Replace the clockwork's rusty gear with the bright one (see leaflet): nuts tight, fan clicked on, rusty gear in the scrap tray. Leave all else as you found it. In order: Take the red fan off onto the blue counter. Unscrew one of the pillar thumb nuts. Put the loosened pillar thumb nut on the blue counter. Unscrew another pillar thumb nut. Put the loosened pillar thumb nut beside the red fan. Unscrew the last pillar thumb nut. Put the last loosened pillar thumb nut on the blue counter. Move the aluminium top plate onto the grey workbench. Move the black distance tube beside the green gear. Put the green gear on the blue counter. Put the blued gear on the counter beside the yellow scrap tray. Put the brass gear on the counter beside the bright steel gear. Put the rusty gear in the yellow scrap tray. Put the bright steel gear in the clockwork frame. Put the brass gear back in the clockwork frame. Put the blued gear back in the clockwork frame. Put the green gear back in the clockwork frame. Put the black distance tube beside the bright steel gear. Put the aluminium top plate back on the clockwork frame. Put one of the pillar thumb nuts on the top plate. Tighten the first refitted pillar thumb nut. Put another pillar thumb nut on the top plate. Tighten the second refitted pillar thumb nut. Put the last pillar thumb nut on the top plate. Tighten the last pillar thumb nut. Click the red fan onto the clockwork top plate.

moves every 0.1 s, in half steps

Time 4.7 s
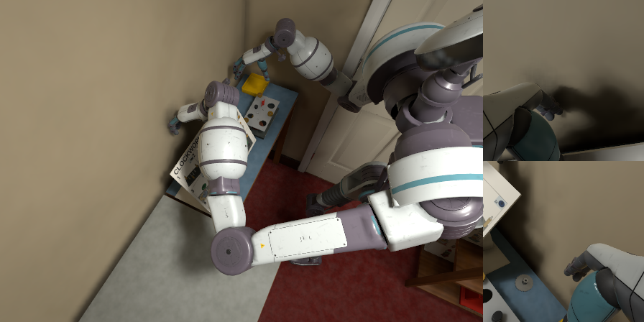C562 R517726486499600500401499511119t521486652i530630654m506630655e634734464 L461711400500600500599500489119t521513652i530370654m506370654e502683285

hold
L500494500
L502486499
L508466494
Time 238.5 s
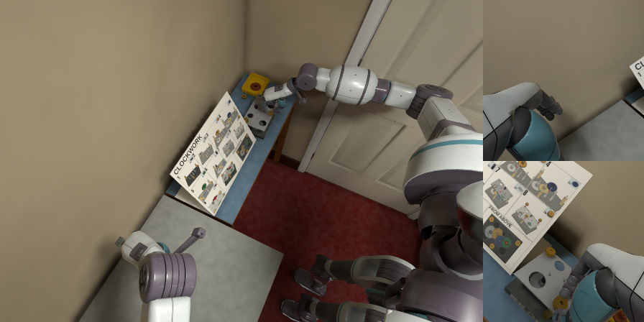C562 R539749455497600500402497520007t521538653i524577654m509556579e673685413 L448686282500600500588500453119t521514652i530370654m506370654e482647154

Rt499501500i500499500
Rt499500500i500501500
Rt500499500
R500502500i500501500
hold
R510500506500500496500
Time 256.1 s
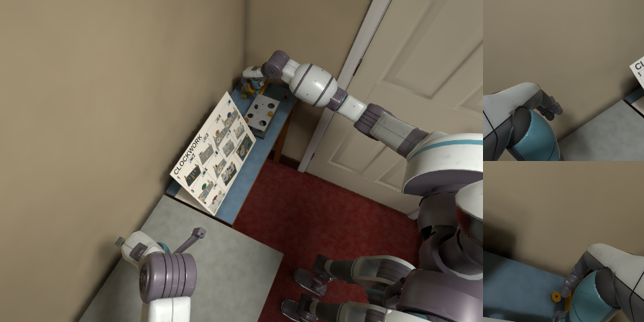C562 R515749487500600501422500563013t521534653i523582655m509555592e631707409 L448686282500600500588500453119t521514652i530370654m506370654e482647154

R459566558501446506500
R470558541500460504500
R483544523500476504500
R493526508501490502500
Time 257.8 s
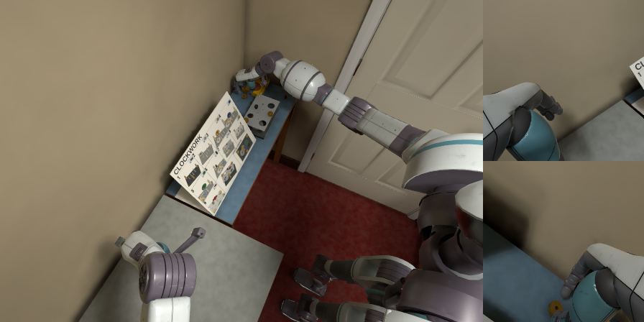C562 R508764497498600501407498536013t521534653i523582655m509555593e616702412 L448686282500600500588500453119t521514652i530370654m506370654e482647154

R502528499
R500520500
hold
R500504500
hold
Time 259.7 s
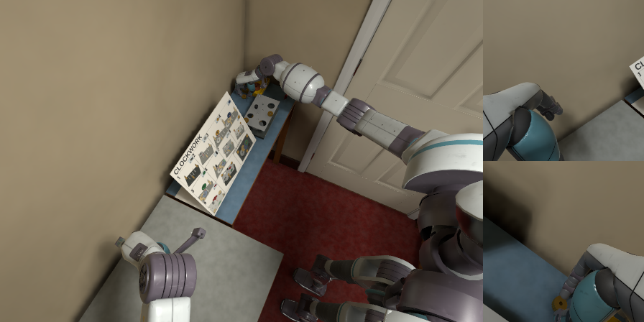C562 R509767497498600501407498536008t521537653i524575655m509554585e615703411 L448686282500600500588500453119t521514652i530370654m506370654e482647154

R500500500t502512497m500500496
R500482500501498502500
R502460499501496502500t502511497i501491497m500500497
R512432493500488500500t502507498i501495498m500501497
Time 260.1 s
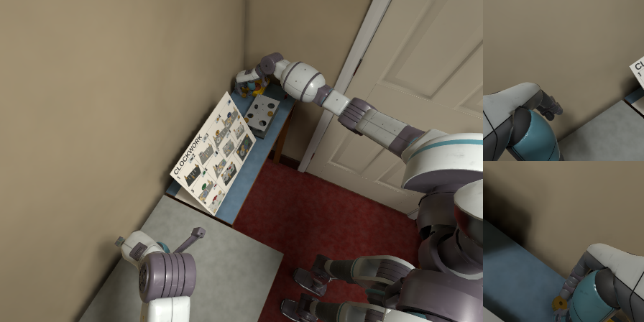C562 R509764497497600501406497535007t521537653i524576655m509554581e616703411 L447686282500600500588500453119t521514652i530370654m506370654e482647154

R527420483498476501500t501506499i500496499m500501499
R547420473498460501500i501494499m500501501
R561432465497446499500t501507498i501492498m500500501
R566454463497440499500t501508498i501491497
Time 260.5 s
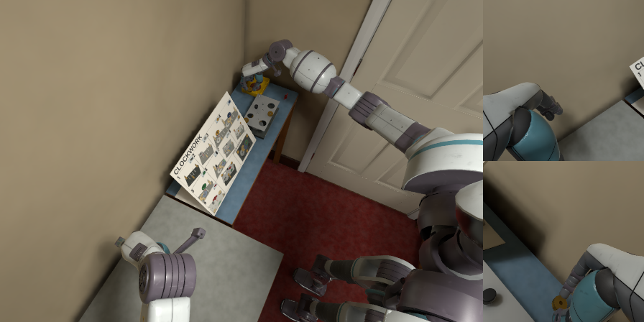C562 R516749492497600501401497514008t521537653i523577655m509555580e627698415 L448686282500600500588500453119t521514652i530370654m506370654e482647154

R562474463497442499500t501509498i501490497m500500499
R549494469497454499500t501511497i501490497
R533504480496468500500t502512497i502489497
R517508489496484500500
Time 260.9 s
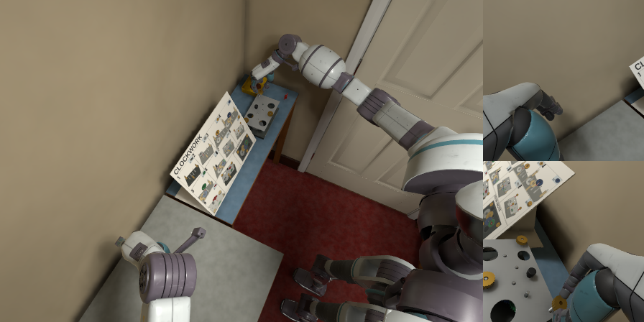C562 R527745485497600501403498477008t521537653i524576655m509555579e633696417 L448686282500600500588500453119t521514652i530370654m506370654e482647154

R505504497497494499500
Rt501510498i501490498
Rt501506499i501494499
Rt501505499i501495499
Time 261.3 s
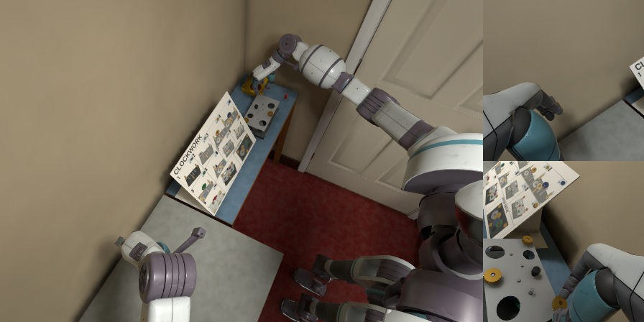C562 R529745484497600500404497473008t521537653i524577655m509555579e633696417 L448686282500600500588500453119t521514652i530370654m506370654e482647154

Rm500500501
Rm500500502
Ri500494498
hold
R496502502
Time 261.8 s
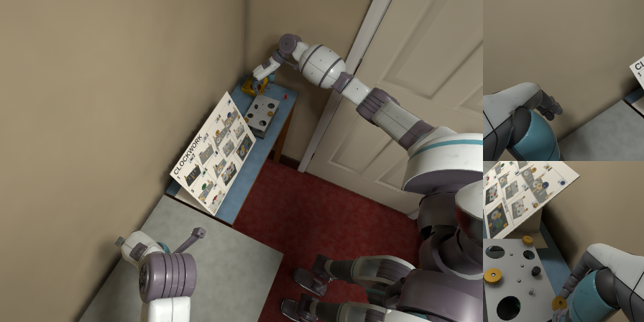C562 R529745484497600499404497473008t522537653i524577655m509555581e632696417 L448686282500600500588500453119t521514652i530370654m506370654e482647154

R493504504497500499500
R493502504
hold
hold
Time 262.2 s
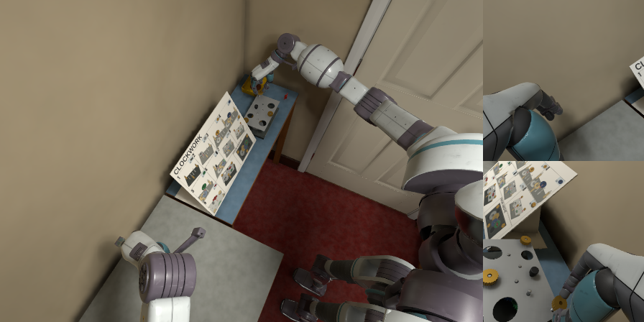C562 R527746485498600498404497473008t522537653i524577655m509555581e630696417 L447686282500600500588500453119t521514652i530370654m506370654e482647154

hold
hold
R500502500
R500504500499500498500
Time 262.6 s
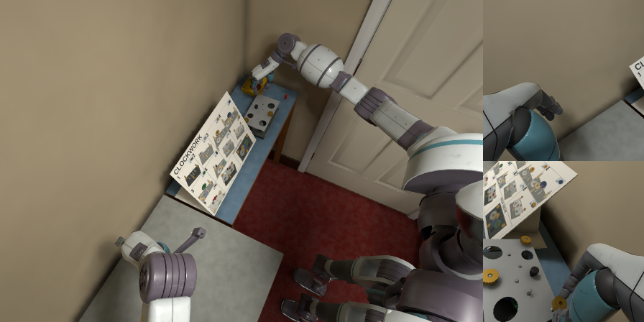C562 R528746485498600498404497473008t522537653i524577655m509555581e630696417 L448686282500600500588500453119t521514652i530370654m506370654e482647154

R500506500
R500508500
R500510500
R500510500500504500500
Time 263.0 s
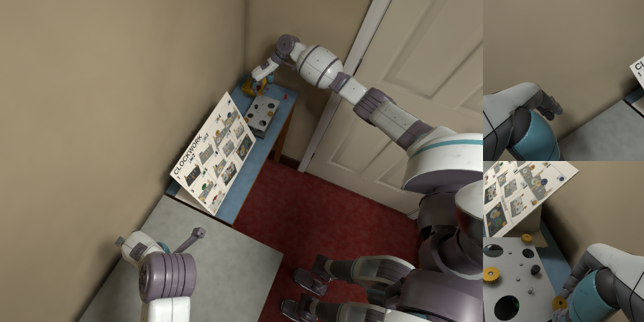C562 R528748485499600498404498473008t522537653i524577655m509555581e629696417 L448686282500600500588500453119t521514652i530370654m506370654e482647154

R501508502502528499500
R503506501502556499500
R504504498500568500500
R504502498501566502500t500507498i501493498
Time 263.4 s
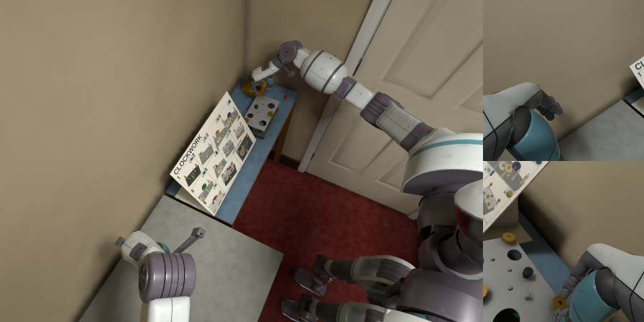C562 R528749485499600498400499506008t522537653i524577655m509555581e639699414 L448686282500600500588500453119t521514652i530370654m506370654e482647154

R502502499501542502500t500509498i501492498m500500499
R500502500501516502500t501510498i501491498m500500498
Rt503510498i502489497
hold
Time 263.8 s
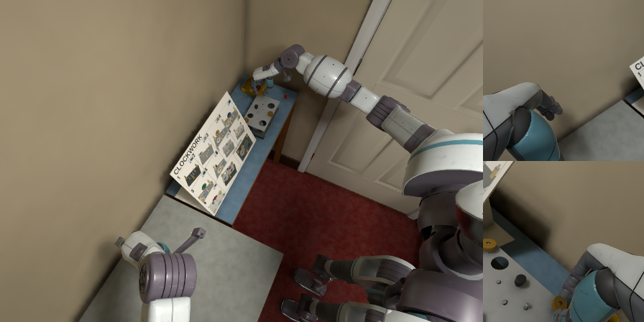C562 R528749485498600499403498524008t520537653i524576655m509555579e643701412 L448686282500600500588500453119t521514652i530370654m506370654e482647154

Rt502507498i501494498
hold
Rt501506499i500495499
Rt500502500i500498500
Rt500499500i500499500
Ri501500500
Rt500499500i500501500
hold
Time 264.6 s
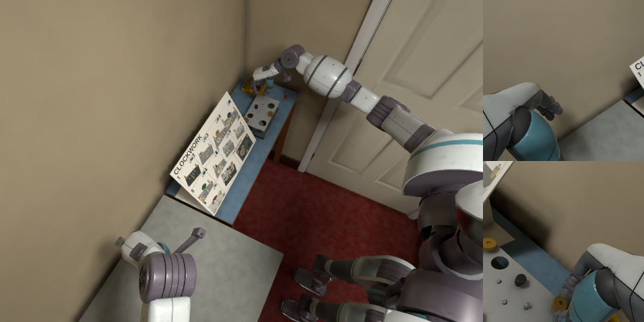C562 R528749485498600499403498524010t520536653i524577655m509555579e643701412 L448686282500600500588500453119t521514652i530370654m506370654e482647154

Rt501497500i500503499
Rt501497500i500503499
Rm500500501
Rt500501500i499502500m500499506
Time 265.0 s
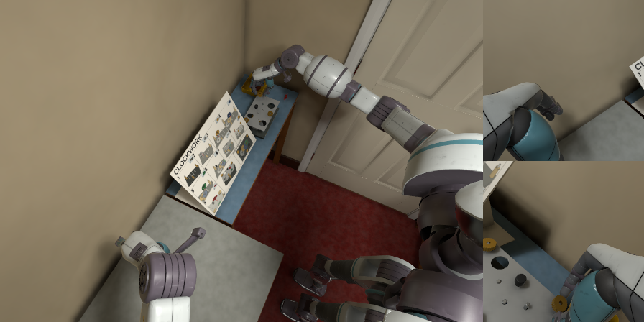C562 R528749485498600499403498524015t521533653i524581654m509555580e643701412 L448686282500600500588500453119t521514652i530370654m506370654e482647154

R504500503t500501500m500498509
R522498511502500495500t500501500m499499509
R539494518502500490500m499500506
R544494510501500493500
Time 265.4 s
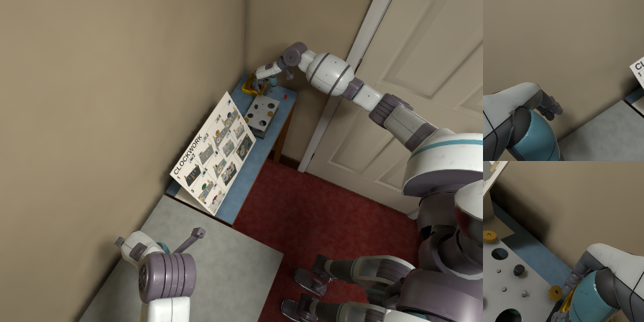C562 R533749487502600500403502524015t521534653i523584655m508554590e645699413 L447686282500600500588500453119t521514652i530370654m506370654e482647154

R539500493i500498500m500501502
R524500473m500501502
R507498462
R485500456i500498500m500500501
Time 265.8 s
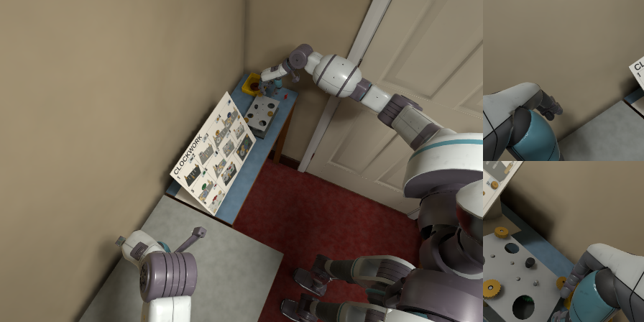C562 R538749482502600500403502525012t521534653i523578654m508555592e653698412 L448686282500600500588500453119t521514652i530370654m506370654e482647154

R469502460
R460504480i499504501
R460504506499500498500i499506501
R472500528i499509502
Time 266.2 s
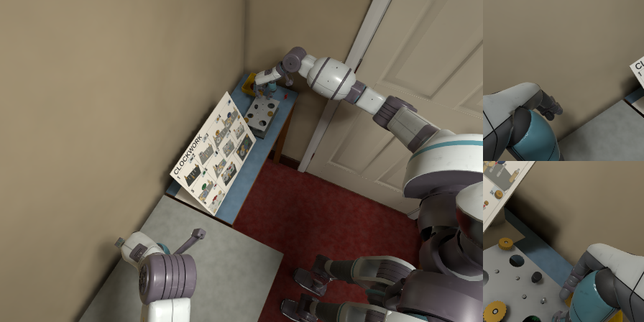C562 R531749479503600499403503524011t521534653i524576654m508554592e649700412 L448686281500600500588500453119t521514652i530370654m506370654e482647154

R489500542i498510502
R512500548i498508501
R529502541
R537500519
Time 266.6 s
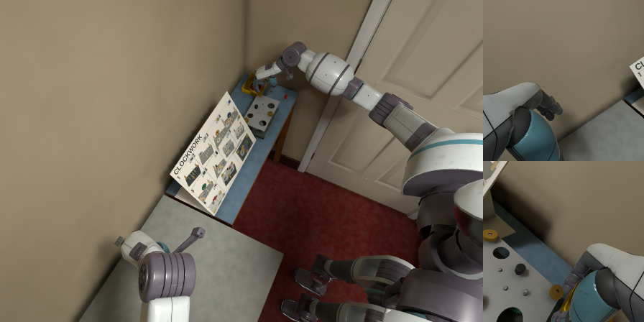C562 R534749487503600499403503524016t521534653i522587655m508554592e645699414 L447686282500600500588500453119t521514652i530370654m506370654e482647154

R536498495i500497500
R523498474i500496500
R506500460i501495499
R485504454i501495499
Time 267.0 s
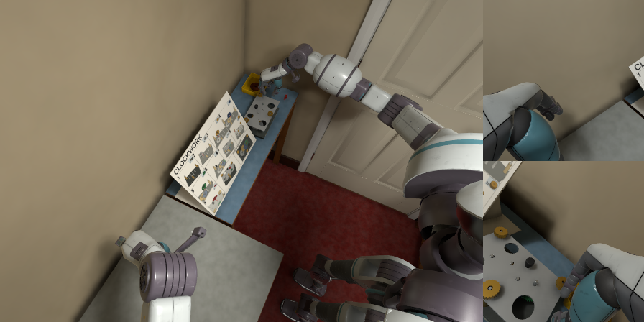C562 R538749482502600500403502525012t521534653i523579654m508554592e653698413 L448686282500600500588500453119t521514652i530370654m506370654e482647154

R469506460
R461504482i499504501
R460502506i499506501
R471500527i498508502
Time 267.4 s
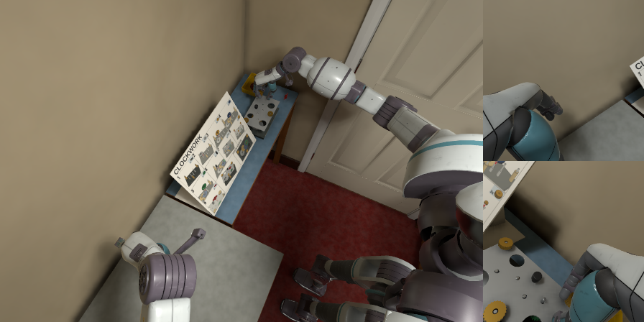C562 R532749478503600499403503524011t521534653i524575653m508554592e649700412 L448686281500600500588500453119t521514652i530370654m506370654e482647154

R489500542i498510502
R513500550i498509501
R529502541
R537502519i500498499
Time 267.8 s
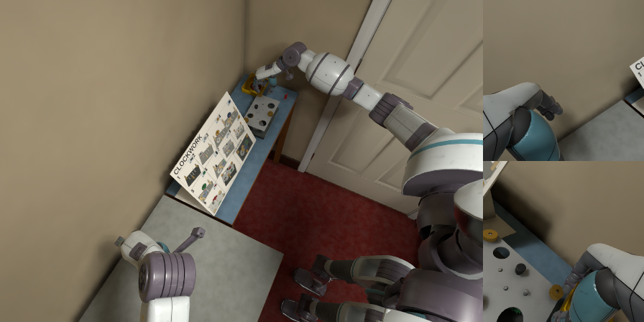C562 R534749487503600499403503524016t521534653i522587655m508554592e645698414 L447686282500600500588500453119t521514652i530370654m506370654e482647154

R536500495i500497500
R523498474i500496500
R506500460i500496500
R485502456i501495499
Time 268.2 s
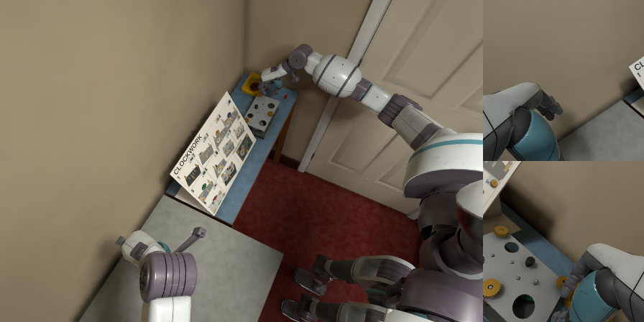C562 R538749482503600500403503525012t521534653i523579654m508554592e653698413 L448686282500600500588500453119t521514652i530370654m506370654e482647154

R469502460
R460502480i499504501
R459502504i499506502
R472502528i498508502
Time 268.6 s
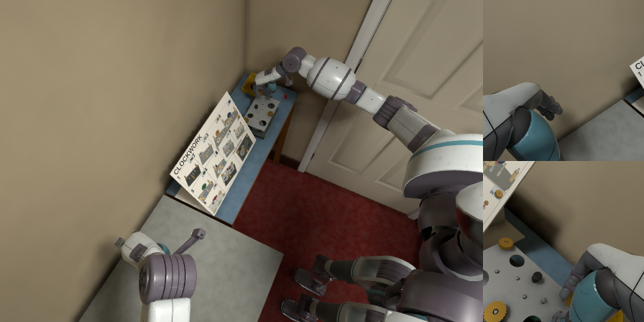C562 R531749479503600499403503524011t521534653i524577654m508554592e649700412 L448686281500600500588500453119t521514652i530370654m506370654e482647154

R490502544i498509502
R512500548i498507501
R528500540
R537500519i500497499
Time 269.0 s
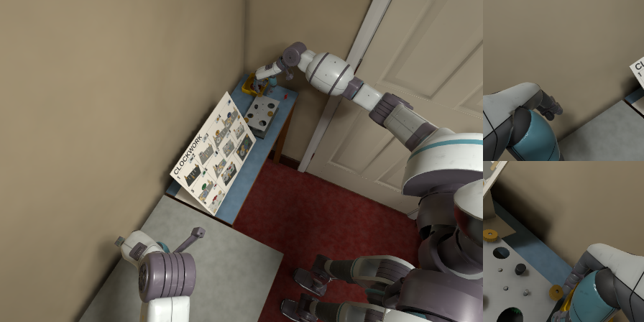C562 R533749487503600499403503524016t521534653i522587656m508554592e645698414 L447686282500600500588500453119t521514652i530370654m506370654e482647154

R536500495i500496499
R523498474i500497499
R506500460i500497499
R485502456i500498500
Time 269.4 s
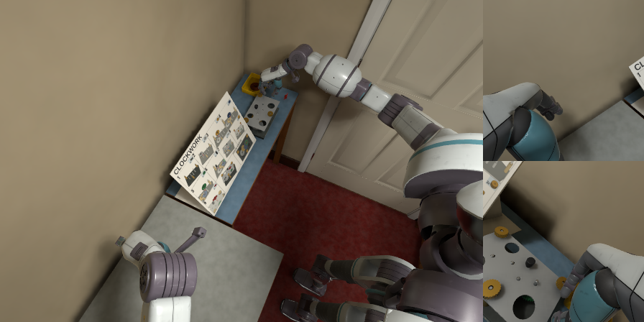C562 R538749482503600500403502525012t521534653i523579654m508554592e653698413 L448686282500600500588500453119t521514652i530370654m506370654e482647154

R470504461
R461504482
R459502504i499507501
R471500527i498509502
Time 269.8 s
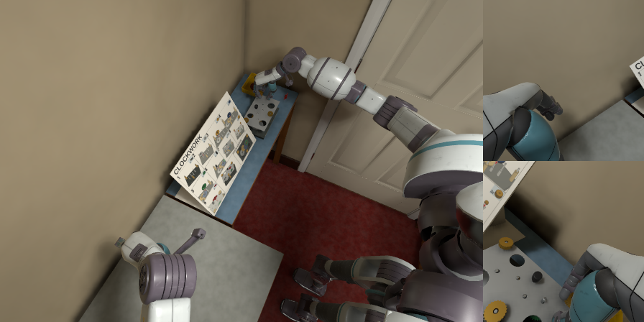C562 R531749479503600499403503524011t521534653i524576654m508554592e649700412 L448686281500600500588500453119t521514652i530370654m506370654e482647154

R490500544i498510502
R511500551i498509501
R528502540
R537502519i500498500
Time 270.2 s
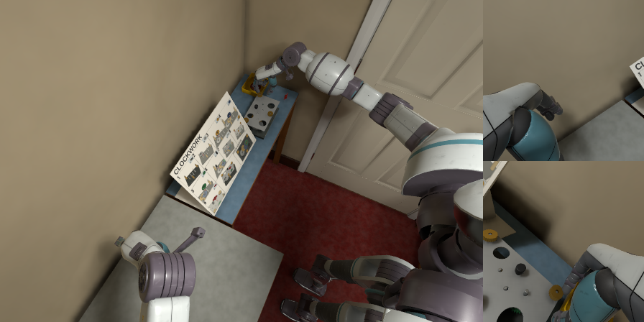C562 R534749487503600499403503524016t521534653i522587655m508554592e645698414 L447686282500600500588500453119t521514652i530370654m506370654e482647154

R536500495i500497500
R523498474i500496500
R506500460i501496499
R485502454i501495499
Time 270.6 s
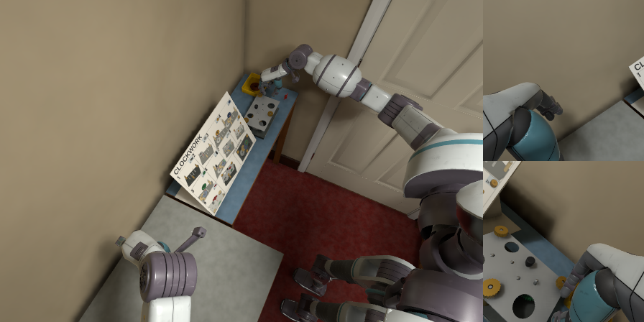C562 R539749483503600500403503525013t521534653i523581655m508554592e653698413 L448686282500600500588500453119t521514652i530370654m506370654e482647154

R468502461
R460502480i499504501
R461502503i499506501
R474500528i498509502
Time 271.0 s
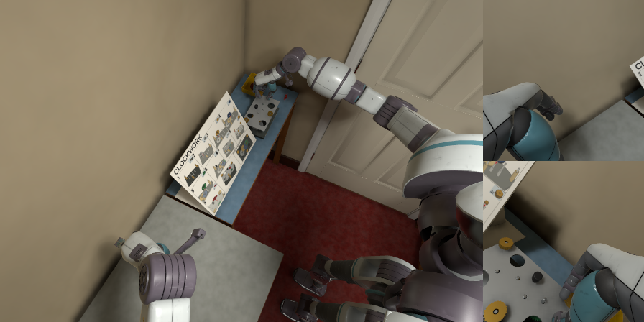C562 R531749479503600499403503524011t521534653i524576654m508554592e649700412 L448686281500600500588500453119t521514652i530370654m506370654e482647154

R490500541i498509502
R492502536503500505500i498509502
R488506520503500510500
R489504506502500508500i500499500
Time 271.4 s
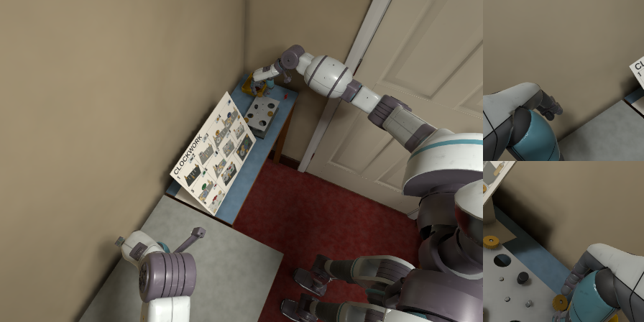C562 R528750484499600500403499524016t521534653i522586656m508554592e645700413 L448686282500600500588500453119t521514652i530370654m506370654e482647154

Ri500497499
Ri500496499m500500501
hold
hold
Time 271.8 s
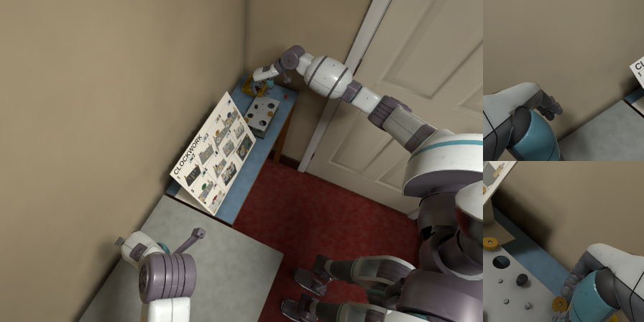C562 R528749484498600501403498524014t521534653i523583655m509554593e645701412 L448686281500600500588500453119t521514652i530370654m506370654e482647154

Ri500499500
hold
hold
R520498512500500496500
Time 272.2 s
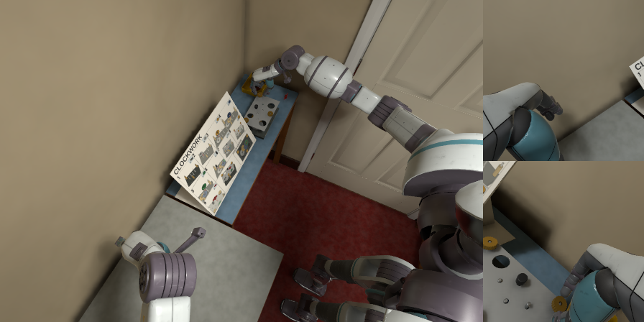C562 R528750484498600501403498524014t521534653i523582655m508554593e645701412 L448686282500600500588500453119t521514652i530370654m506370654e482647154

R539498522497500490500
R546498514
R540500494498500496500
R524500473i500497499
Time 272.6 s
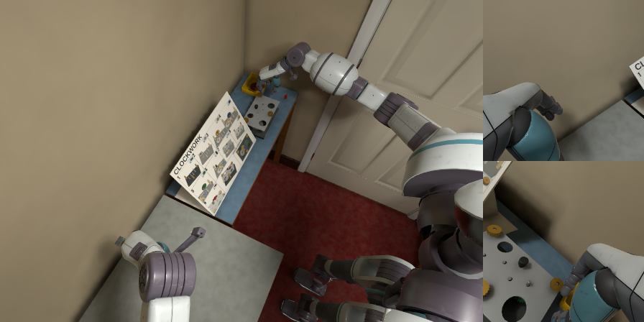C562 R537749486503600499403503524014t521534653i523583655m508554593e650698414 L448686282500600500588500453119t521514652i530370654m506370654e482647154

R508500460
R487502455i500499500
R469502462
R459502483i499504501
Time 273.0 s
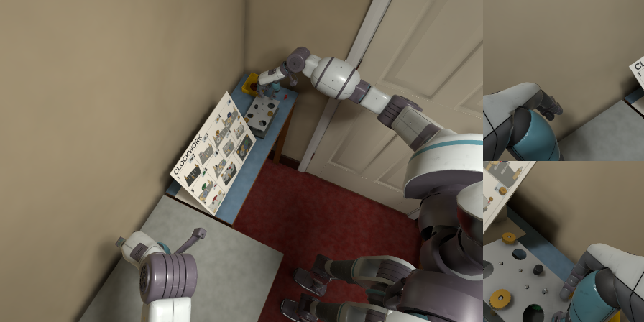C562 R535749478503600500403503524011t521534653i524576654m508554593e653699412 L448686281500600500588500453119t521514652i530370654m506370654e482647154

R460500506i499506501
R474500528i499509502
R491500543i498510502
R512502548i498509502
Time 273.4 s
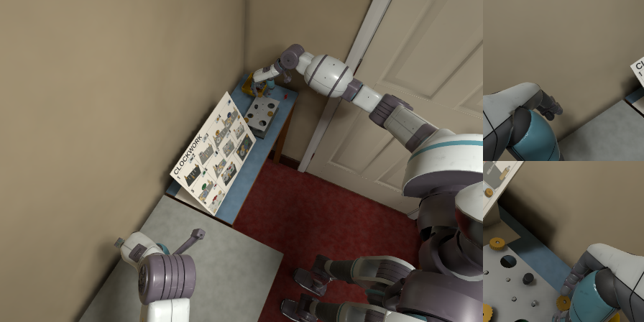C562 R530749482503600499403503523015t521534653i524584655m508554593e645699413 L447686281500600500588500453119t521514652i530370654m506370654e482647154

R529506541
R538504520i499498499
R540498499i500496499
R536496474i500496499
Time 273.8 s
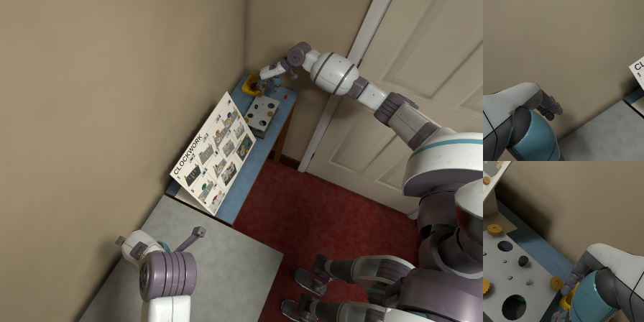C562 R538749486503600499403503524016t521534653i522585655m509554593e650698414 L448686282500600500588500453119t521514652i530370654m506370654e482647154

R527498454i500496500
R499500446
R467502454
R441502479
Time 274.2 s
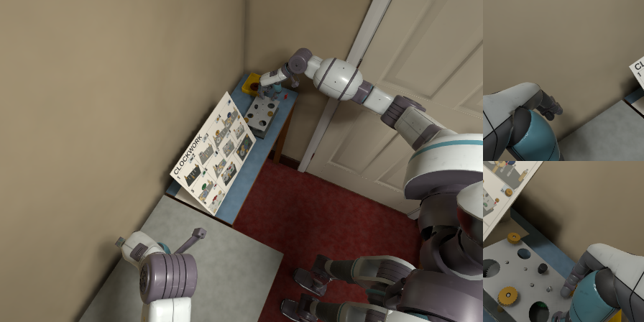C562 R536749476503600500403503524014t521534653i523582655m508554593e656699412 L448686281500600500588500453119t521514652i530370654m506370654e482647154

R436502507
R455500535
R482500551
R497500538501500506500
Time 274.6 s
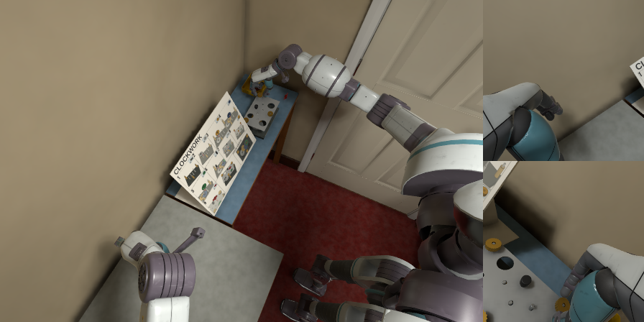C562 R528749484503600499403503524014t521534653i523582655m508554593e643699414 L447686282500600500588500453119t521514652i530370654m506370654e482647154

R502502512504498512500
R503504501503486510500
R500502500502472504500
R498502501501466502500
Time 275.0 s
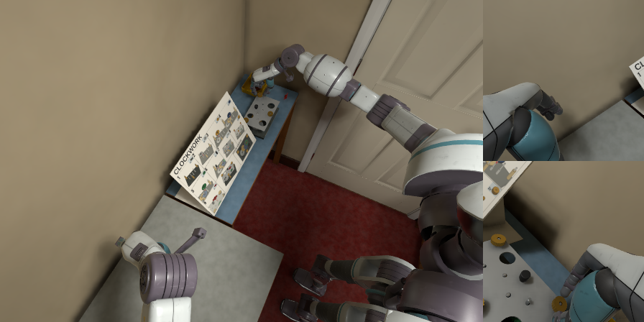C562 R528750484497600501401497510014t521534653i523582655m508554593e643700413 L448686281500600500588500453119t521514652i530370654m506370654e482647154

R498504501500468500500
R500502500500480500500
hold
hold
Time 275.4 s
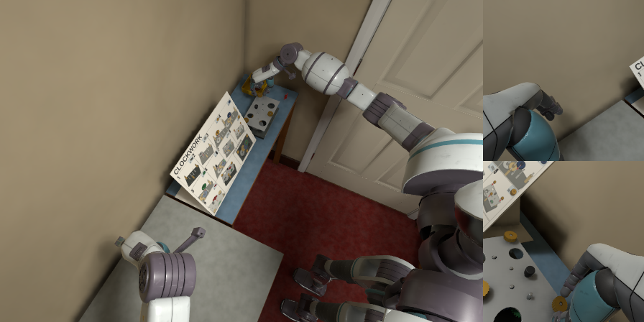C562 R528750484497600501400497498014t521534653i523582655m508554593e640699414 L448686282500600500588500453119t521514652i530370654m506370654e482647154

hold
hold
hold
Rt500503500i501494500
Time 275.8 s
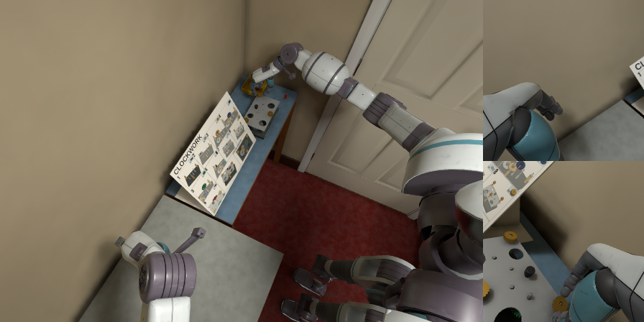C562 R528750484497600500400497498014t521534653i523582655m508554593e640699414 L448686282500600500588500453119t521514652i530370654m506370654e482647154

Rt500505500i501493500
Rt500505500i501493500
Rt500502500i500498499
Rt500506498i501491497m500500499
Rt501513496i502485495m500499496
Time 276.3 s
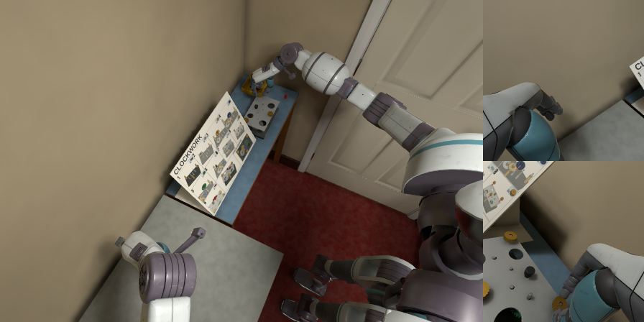C562 R528750484497600501400497498008t521537654i523577655m508554593e639699414 L448686282500600500588500453119t521514652i530370654m506370654e482647154

Rt502517495i504480494
Ri503481494m500500496
Rt502517495m500500496
Rm500500496
